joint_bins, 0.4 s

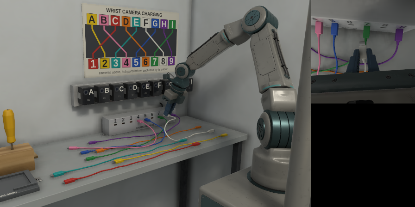R joints 40 31 44 106 -33 29 9, 628 -40 84, 40 7 -91, 19 -98 1, 15. Torso joints 458. Camera -347 766 401, 78 -59 -21, -60 -80 2

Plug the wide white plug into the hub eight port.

118 138 106 116 123 123 144 0 128
